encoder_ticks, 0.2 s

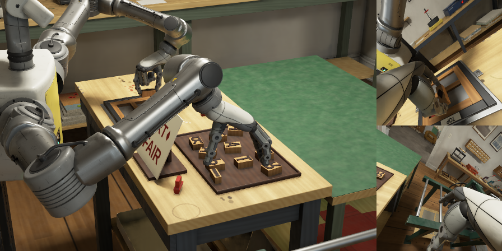R joints 61 92 -30 103 -93 82 -150, 559 -387 267, 0 0 -100, 100 0 0, 104, tips 9 -10 133, 25 112 135, 7 113 135, -11 113 131. L joints 81 97 -85 114 134 -102 -127, 388 468 81, -6 -3 -100, 93 36 -7, 29, tips 13 -19 134, 17 -79 136, 7 -48 68, -11 -46 60. Torso joints 635. Base. Camera 355 -1580 928, 8 90 -44, 100 -9 0
2741,3090,1702,3218,994,2980,336,104,9,-10,133,25,112,135,7,113,135,-11,113,131,2971,3153,1078,3343,3573,885,599,29,13,-19,134,17,-79,136,7,-48,68,-11,-46,60,635,0,0,2048

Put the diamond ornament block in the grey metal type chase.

2742,3089,1702,3217,993,2981,336,104,9,-10,133,25,112,135,7,113,135,-11,113,131,2943,3174,1071,3340,3530,861,527,14,15,-40,130,19,-59,131,7,-48,68,-11,-46,60,635,0,0,2048
